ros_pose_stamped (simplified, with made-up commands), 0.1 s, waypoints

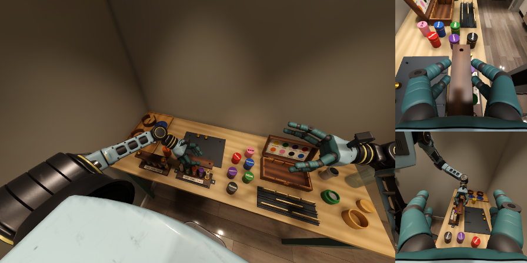R 446 -113 410, -26 96 -12, 95 28 15, 112, tips 19 -66 131, 19 66 131, -19 66 131, -19 -66 131. L 394 186 155, 16 -77 -62, -98 -20 0, 34, tips 19 25 131, 19 -25 131, -19 -28 132, -19 28 131. Base. Camera 121 36 748, 56 30 -78, 47 -88 0
right_pose: {position: {x: 0.4465, y: -0.1127, z: 0.4099}, orientation: {x: -0.410, y: -0.626, z: -0.441, w: 0.495}}
right_gripper: {position: 0.1117}
right_thumb: {thumb_x: 0.0186, thumb_y: -0.0658, thumb_z: 0.1312}
right_index: {index_x: 0.0186, index_y: 0.0657, index_z: 0.1312}
right_middle: {middle_x: -0.0186, middle_y: 0.0657, middle_z: 0.1312}
right_ring: {ring_x: -0.0186, ring_y: -0.0657, ring_z: 0.1312}
left_pose: {position: {x: 0.3940, y: 0.1860, z: 0.1547}, orientation: {x: 0.698, y: -0.568, z: 0.340, w: 0.275}}
left_gripper: {position: 0.0341}
left_thumb: {thumb_x: 0.0186, thumb_y: 0.0252, thumb_z: 0.1310}
left_index: {index_x: 0.0186, index_y: -0.0252, index_z: 0.1307}
left_middle: {middle_x: -0.0186, middle_y: -0.0278, middle_z: 0.1318}
left_ring: {ring_x: -0.0186, ring_y: 0.0276, ring_z: 0.1311}
base: {forward: 0.0000, left: 0.0000, turn_left: 0.000}

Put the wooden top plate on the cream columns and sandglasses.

right_pose: {position: {x: 0.4465, y: -0.1128, z: 0.4099}, orientation: {x: -0.410, y: -0.627, z: -0.441, w: 0.495}}
left_pose: {position: {x: 0.3791, y: 0.1822, z: 0.1532}, orientation: {x: 0.700, y: -0.565, z: 0.338, w: 0.277}}
left_gripper: {position: 0.0339}
left_thumb: {thumb_x: 0.0186, thumb_y: 0.0254, thumb_z: 0.1307}
left_index: {index_x: 0.0186, index_y: -0.0260, index_z: 0.1304}
left_middle: {middle_x: -0.0186, middle_y: -0.0138, middle_z: 0.1278}
left_ring: {ring_x: -0.0186, ring_y: 0.0164, ring_z: 0.1284}
